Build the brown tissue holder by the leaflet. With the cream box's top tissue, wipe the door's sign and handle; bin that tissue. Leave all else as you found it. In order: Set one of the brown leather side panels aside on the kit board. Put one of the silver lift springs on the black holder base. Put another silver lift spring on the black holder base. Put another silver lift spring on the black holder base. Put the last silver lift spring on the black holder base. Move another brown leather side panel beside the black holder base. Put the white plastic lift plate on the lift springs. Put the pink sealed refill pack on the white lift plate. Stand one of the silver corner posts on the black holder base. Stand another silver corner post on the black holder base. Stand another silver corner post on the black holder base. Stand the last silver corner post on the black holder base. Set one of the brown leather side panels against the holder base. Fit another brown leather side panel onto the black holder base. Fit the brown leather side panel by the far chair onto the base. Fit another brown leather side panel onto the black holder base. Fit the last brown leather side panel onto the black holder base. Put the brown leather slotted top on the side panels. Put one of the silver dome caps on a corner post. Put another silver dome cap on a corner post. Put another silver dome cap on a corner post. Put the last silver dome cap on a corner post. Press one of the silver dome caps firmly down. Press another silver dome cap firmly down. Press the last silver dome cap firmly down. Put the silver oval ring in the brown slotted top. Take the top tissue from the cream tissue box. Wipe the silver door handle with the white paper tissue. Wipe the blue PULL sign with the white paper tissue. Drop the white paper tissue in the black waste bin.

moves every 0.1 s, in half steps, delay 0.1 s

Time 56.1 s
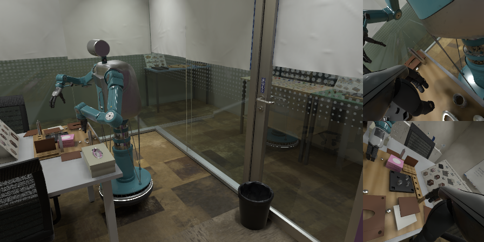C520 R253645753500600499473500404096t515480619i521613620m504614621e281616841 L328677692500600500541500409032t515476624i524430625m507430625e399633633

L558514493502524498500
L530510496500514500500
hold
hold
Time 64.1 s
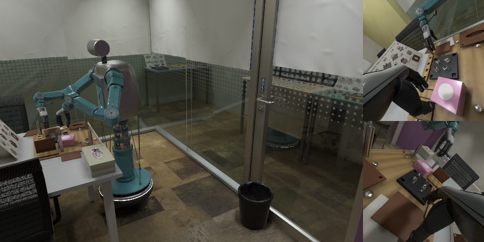C520 R239676719501600500551500414096t515488623i521606624m504607625e269627791 L307651653500600500596500474034t515478625i524429625m507428626e394630630

R498510494 L532466458
L517480477500500500500
L506494492
hold
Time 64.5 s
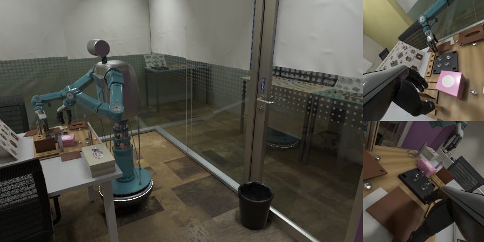C520 R238680717500600500556500417096t515487623i521607624m504607625e268626786 L314644644500600500596500473034t515478625i524429625m507428626e401622626

hold
hold
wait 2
R500504500
R498518502
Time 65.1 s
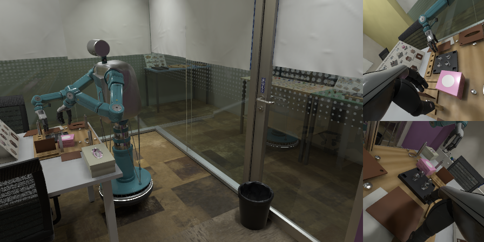C520 R238680717500600500556500417096t515487623i521607624m504607625e269626786 L314644644500600500596500473034t515478625i524429625m507428626e402622626

R498532502
R500534500
R500528500
R500516500
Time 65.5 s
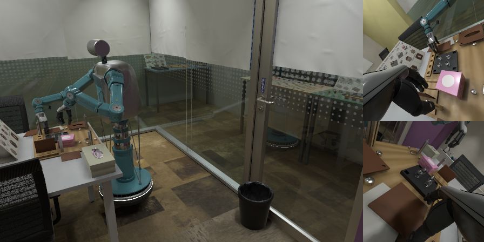C520 R237686717500600500556500417096t515487623i521607624m504607625e269627785 L314644644500600500596500473034t515478625i524429625m507428626e402622626

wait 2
R500500500
Rt500506502i500497501m500497500
Rt500508502i500495502m500495500
Rm500495500
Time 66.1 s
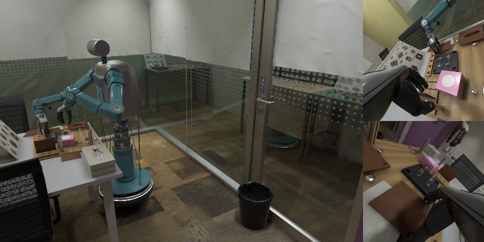C520 R237687717500600500556500417096t516491624i521605624m504605625e270627784 L314644644500600500596500473034t515478625i524429625m507428626e402622626

Rt499500500i500501499m500499500
Rt500509502i500496501m500496501
Rt500520503i500491502m500493501
Rt501529503i499487503m500491501
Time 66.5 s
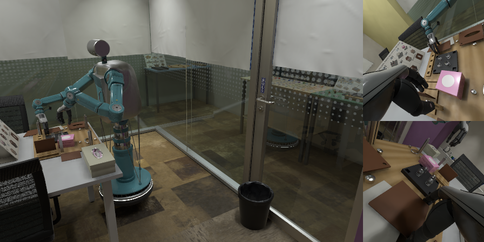C520 R237687717500600500556500417094t515493624i521602625m504602625e270627784 L314644644500600500596500473034t515478625i524429625m507428626e402622626

hold
Rt501517499i500492501m500494500
R502502500
R502504500500500500500t500506498
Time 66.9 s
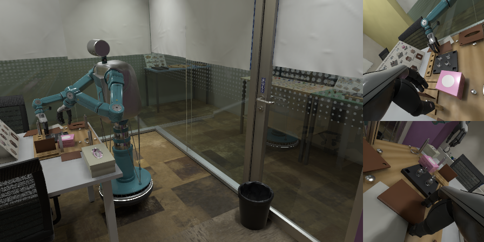C520 R237686717500600500556500417060t516516627i521588628m504593626e270627784 L314644644500600500596500473034t515478625i524429625m507428626e402622626

Rt500502499i500499499m500498500
Rt500499499i500502498
Rt500498499m500498499
Rt499497499
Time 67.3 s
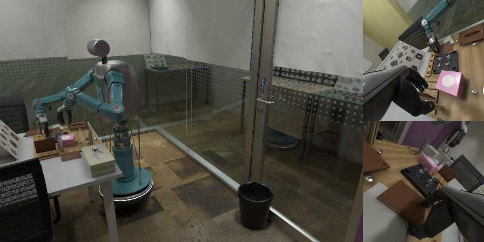C520 R237687717500600499556499417062t516513625i520589627m504591626e270628784 L314644644500600500596500473034t515478625i524429625m507428626e402622626

Rt499497499i501501498m500498499
R500502500t499493500i501503499m500502500
R500500500t500484499i501511498m500511500
Rt500476497i500516497m500517499
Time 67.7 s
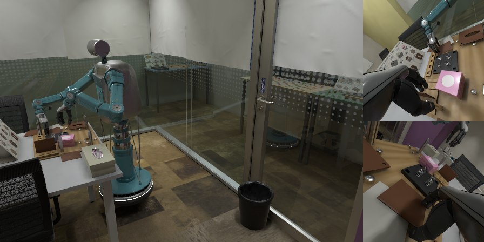C520 R237687717500600500556500417073t515505625i521594626m504593625e270628784 L314644644500600500596500473034t515478625i524429625m507428626e402622626

Rt500479497i500515497m500517499
Rt500487497
Rm500504499
hold
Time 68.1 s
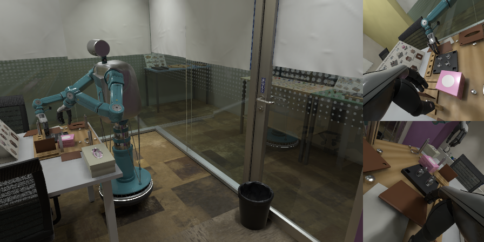C520 R237687717500600500556500417096t515485622i521609623m504610624e270628784 L314644644500600500596500473034t515478625i524429625m507428626e402622626

hold
R500498500
R500496500
R500482500
R500466500
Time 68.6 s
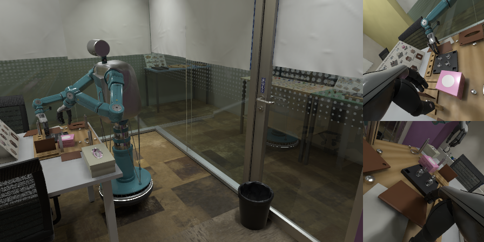C520 R237686717500600500556500417096t515485621i521609623m504609623e270628784 L314644644500600500596500473034t515478625i524429625m507428626e402622626

R500458500
R500458502
R500472500
hold
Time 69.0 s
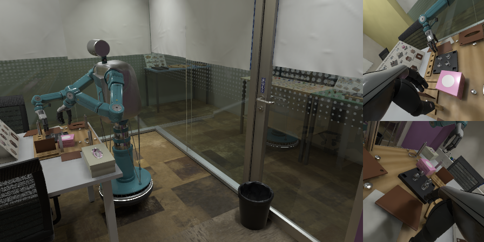C520 R238678717500600500556500417096t515484621i521609623m504609623e268626787 L314644644500600500596500473034t515478625i524429625m507428626e402622626

R500498500
hold
Rt500498499i500502499m500502499
R502492500500508502500t500494496i500507496m500506496
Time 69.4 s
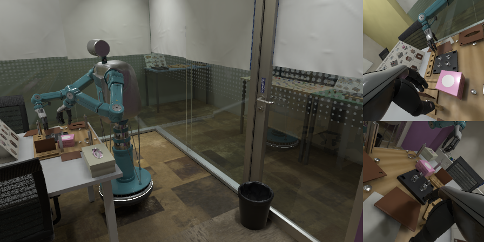C520 R238677717500600500556500417096t515484621i521609623m504610623e268626787 L314644644500600500596500473034t515478625i524429625m507428626e402622626

R506480500500520504500i500506496
R514484499498534506500
R520498499498548506500t500498499
R522508499500556508500m500501500
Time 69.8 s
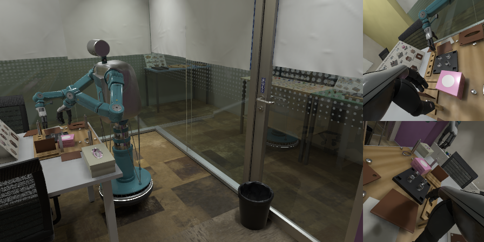C520 R239674717497600500544501410096t515479618i521615619m504615620e269628793 L314644644500600500596500473034t515478625i524429625m507428626e402622626

R522510499500558508500
R524512497498558508500
R522512499499558510500
R522510497499558510500
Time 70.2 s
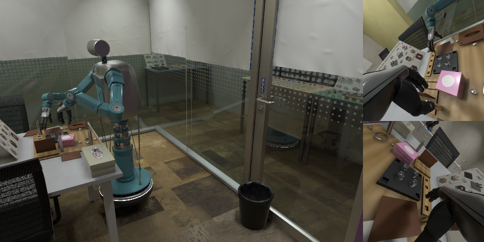C520 R244676717491600503498503400096t515478617i521615618m504616620e277636804 L314644644500600500596500473034t515478625i524429625m507428626e402622626

R522510497500558508500
R522510497500558508500
R522510497501558510500
R522510497501558510500
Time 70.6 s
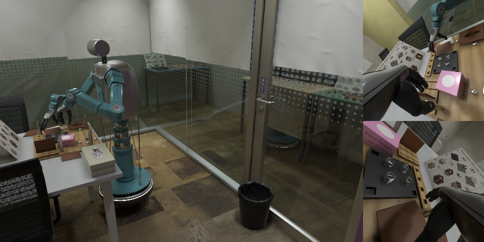C520 R248679716486599508456501410096t515478617i521615618m504616620e286644802 L314644644500600500596500473034t515478625i524429625m507428626e402622626

R520510497501556510500
R516514499500546508500
R514518499500536506500
R508514500500522504500
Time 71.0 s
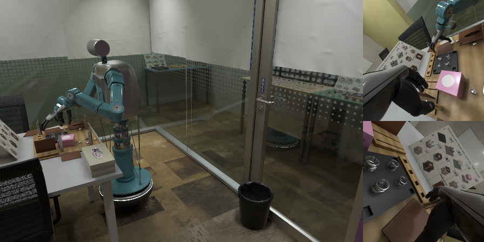C520 R252681716484598513427497432096t515478617i521615618m504616620e295650795 L314644644500600500596500473034t515478625i524429625m507428626e402622626

hold
hold
hold
hold
hold
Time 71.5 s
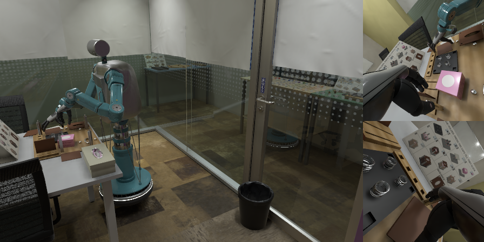C520 R253682716484598514423496437096t515478617i521615618m504616620e296650794 L314644644500600500596500473034t515478625i524429625m507428626e402622626

R500502500
R498518502502500500500
R496532504504500500500
R496534504
R498528502
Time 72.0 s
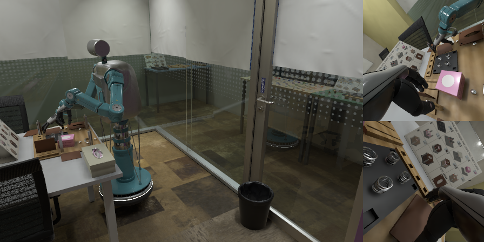C520 R252687717484597516423498437096t515478617i521615618m504616620e297651795 L314644644500600500596500473034t515478625i524429625m507428626e402622626

R498516502
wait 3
R500500500
Rt500502501i500498501m500497502
Rt500504503i500496503m500495503
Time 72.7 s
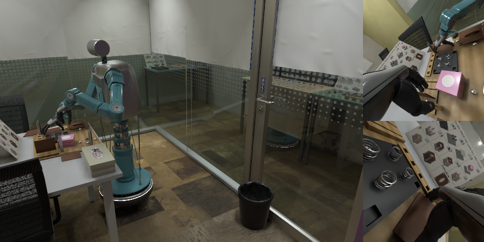C520 R252689717484597516423497437096t515478617i521615618m504616620e297651795 L314644644500600500596500473034t515478625i524429625m507428626e402622626

Rm500495503
Rt500503502i500496503m500495503
Rt500503501i500498501m500499501
Rt500507502i500496501m500499500
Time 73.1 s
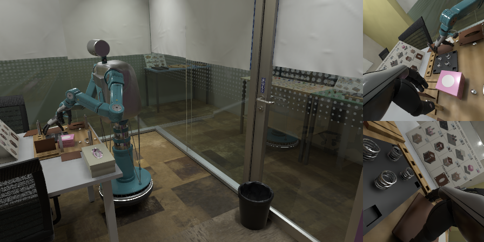C520 R252689717484597516423497437096t515481620i521612621m504611623e297651795 L314644644500600500596500473034t515478625i524429625m507428626e402622626

R500500500t500511503i500493502m500497500
Rt500514504i499491503m500495500
hold
hold
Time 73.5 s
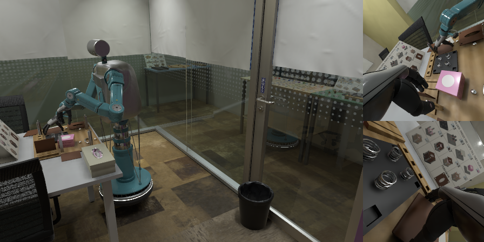C520 R252689717484597516423497437096t515483620i521611621m504611622e297651795 L314644644500600500596500473034t515478625i524429625m507428626e402622626

hold
Ri500491503
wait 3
R500488500
R500478500
R500474500
R500476500
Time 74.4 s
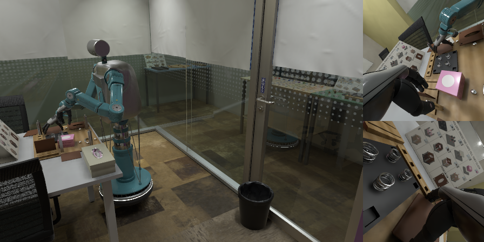C520 R252686717484597515423497437096t515483621i521611621m504611622e296651795 L314644644500600500596500473034t515478625i524429625m507428626e402622626

R500484500
hold
hold
hold
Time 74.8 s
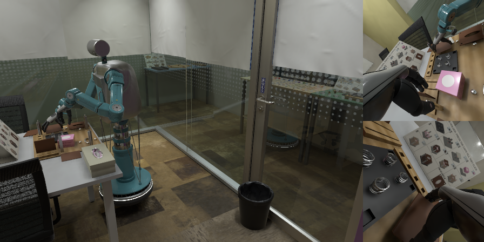C520 R252684717484597516423497437096t515483621i521611621m504611622e296650795 L314644644500600500596500473034t515478625i524428625m507428626e402622626

Lt500501500i500498501
Lt500508501i500490502m500495500
Lt500520501i499482502m499483501
Lt500529499i498472499m498476501
Lt500526498i497476497m498475500
Lt500517497m498481498
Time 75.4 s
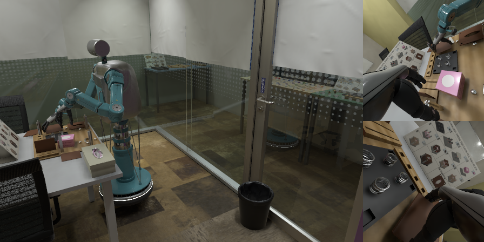C520 R252684717484597516423497437096t515483621i521611621m504611622e296650795 L314644644500600500596500473087t515505625i522400626m505405627e402622626

Lm499489498
Li500498499
hold
hold
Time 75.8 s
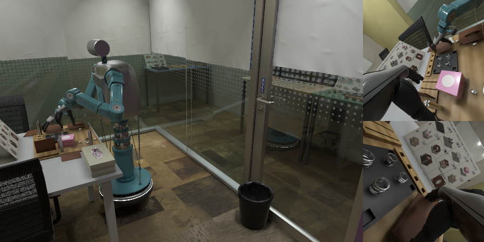C520 R252684717484597516423497437096t515483621i521611621m504611622e296650795 L314644644500600500596500473096t515512623i521397625m504394625e402622626

hold
R514476505 L491480511502506504500t500490501i500503500m500506500
R529452508 L477460525504512508500t500484501i500508500m500511500
R530436506496500496500 L461456548509520512500t500484501i500508499m500512500
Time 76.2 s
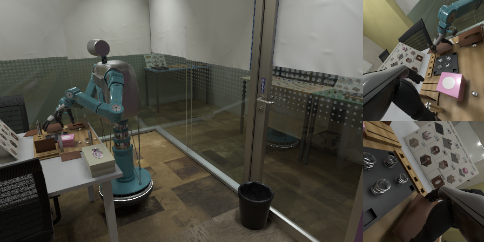C520 R255679718484597515423497437096t515483621i521611621m504611622e296651795 L311640647498600501595503469087t515503624i521402627m504400625e398622625

R526432499489500491500e490494497 L444462567513528517500t500487500i500506498m500512500
R521438485475500479500 L436466576513532519500t500487500i500507499m500512500
R519450475464500470500 L434464576513534521500t500486500i500511500m500512500
R516456469458500464500 L434464576515534521500t500487500i500514500m500512500
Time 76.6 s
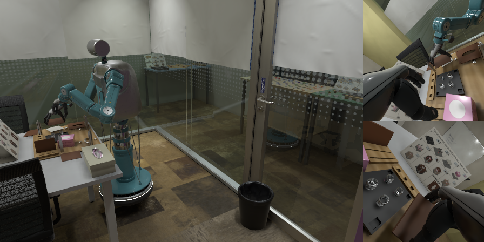C520 R260667715494600503422497437096t515483621i521611621m504611622e295650795 L300633660488599510586516452062t515489624i521411625m504413625e387626627

R514456469456500462500 L434466576515532521500t500490500i500512500m500512500
R514456469456500462500t501512503m500494501 L436466576513532521500t500493500i500512500m500512500
R516458469456500464500 L438468572513530519500t501500500i500501500m500501500
R516460467456500464500 L447472561511526517500t501495499i500504500m500501500
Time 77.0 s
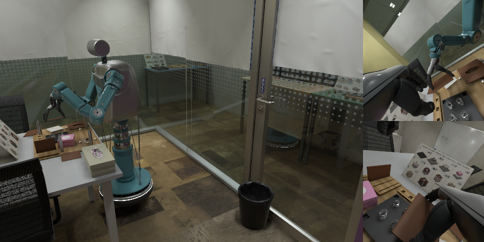C520 R264658708521593471422498437096t515484621i521611621m504611622e298651793 L286625677477594525569533435035t515477624i521427625m504428625e370629633

R516462467456500464500e507504510 L460478546509520514500t500499500i500504500m500503500
R518462467456500464500e507504512 L479488525506510508500t500498500i500503500m500503500
R516462467456500464500e509504510 L492496508t500501500
R518464465456500464500e512504507 L500500500500500502500t500499500i500501500m500501500
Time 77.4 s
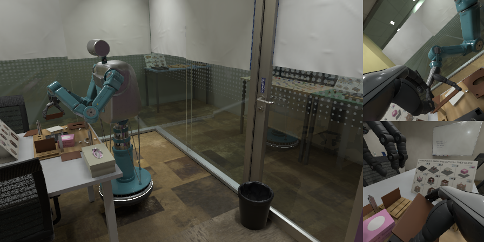C520 R269649700543571445422499438096t516484621i521611621m504611622e301653794 L278621685474591533558542430031t515476624i521430625m504429625e359629638

R516466467458500466500t499511503e511504509 Lt500494499i500505499m500502499
R515472473464500470500e506504508 Lt500499500i500501500m500501500
R511478481473500477500e508504502 Lt500495499i500503499m500502499
R505488490485500489500 Lt500503501i500498501m500500501
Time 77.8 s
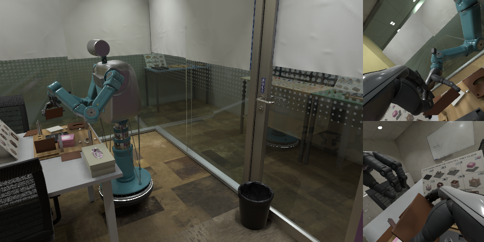C520 R273640692557539428422500438096t515484621i521611621m504611622e303654795 L278621685473591533557542430026t515473624i521432625m504430625e359630638

R502496496
hold
R500502500500500500500
hold
R500500500 L500502500
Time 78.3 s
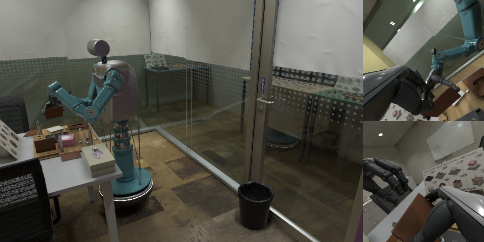C520 R273640692558537427422500438096t515484621i521611621m504611622e303654795 L278621685473591533557542430030t515475625i521430626m504430626e359630638

L496518502502500500500
L492532506506500500500
L493538510
L493534510502500502500
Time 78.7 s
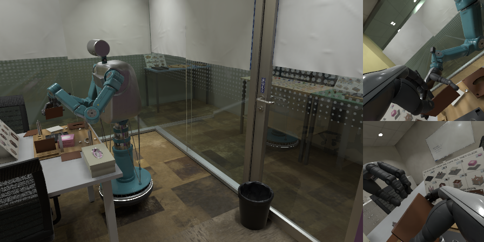C520 R273640692558537427422500438096t515484621i521611621m504611622e303654795 L278625686473590534557543431030t515475625i521430626m504430626e360632639

L493528510
L493522510e501516516
L496514506
Rt498511503i500492503m501494502
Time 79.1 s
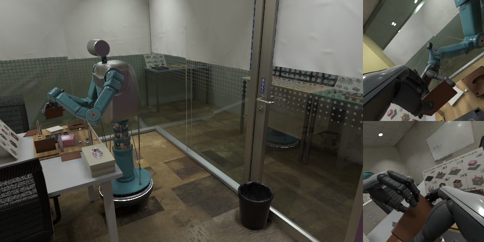C520 R273640692558537427422500438096t515484621i521611621m504611622e303654795 L276631688472589535557545431030t515475625i521430626m504430626e361635642

hold
hold
Lt500494500i500506500m500506500
Rt501511503m500494501
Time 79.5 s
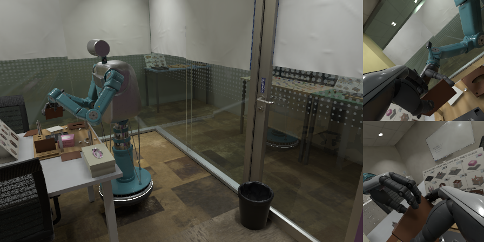C520 R273640692558537427422500438096t513483620i522611622m504611623e303654795 L276632688472590535557545431030t515475625i521430626m504430626e361636643

Lt500494500i500507500m500506500
Lt500495500i500507500m500506500
Lt500495500i500507500m500506500
Lt500495500i500507500m500506500
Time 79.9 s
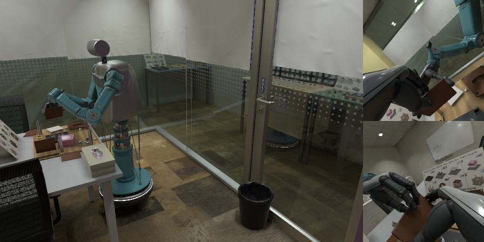C520 R273640692558537427422500438096t514483621i522611622m504611623e303654795 L276632688472590535557545431016t515469625i521438626m504437626e361635643

Lt500495500i500507500m500506500
Lt500495499i500507499m500506499
Lt500495500m500506499
Lt500497499i500504499m500502499
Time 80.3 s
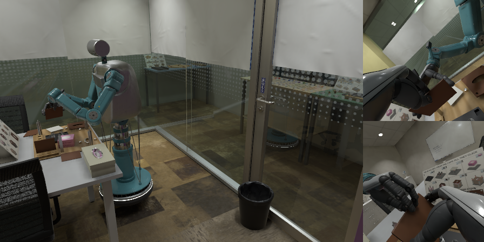C520 R273640692558537427422500438096t514483621i522611622m504611623e303654795 L276632688472590535557545431002t515463625i521446626m504446626e361635643

Rt502511503 Lt501489496i500508497m500503498
Lt502482493i499513495m500505497
Lt502480492i499514494
Li498514494m501506497
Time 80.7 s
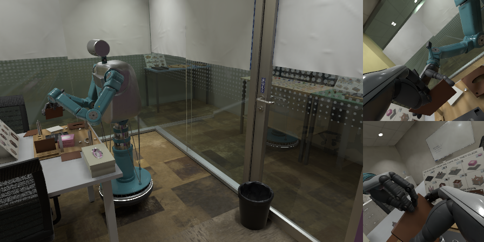C520 R273640692558537427422500438096t516483621i522611622m504611623e303654795 L276632688472590535557545431000t516462624i521447626m504447625e361635643

hold
hold
Rt500505501i500496501m500497500
Rt499500500i500499500m500499500
Rt500499499i500501499m500501499
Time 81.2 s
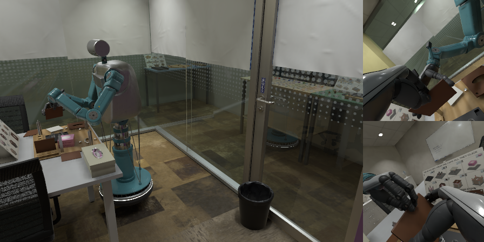C520 R273640691558537427422500438096t516484621i522612621m504612623e303654795 L276632688472589535557545431000t515461624i519447626m505447625e361635643

Rt500498498i500501499m500501499
Rt500498499i500502499m500502499
Rt500497498i500503498m500503498
Rt500493497i500508495m500508495
